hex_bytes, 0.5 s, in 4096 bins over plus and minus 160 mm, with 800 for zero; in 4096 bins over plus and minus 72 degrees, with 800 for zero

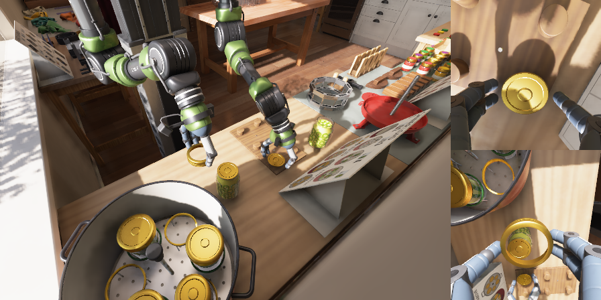R -73 405 369, -1 100 0, -59 0 81, 64, tips 0 -40 145, 12 41 147, -12 41 147. L 186 603 514, -1 100 1, 75 1 -66, 78, tips 0 48 146, 12 -47 147, -12 -47 147. Base. Camera 641, -1 73 68, 100 2 0

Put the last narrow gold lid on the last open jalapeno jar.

5986F4B1180B80B7169B8800800800800800800800800800804802801800800800615800800800800800800800800800800800800
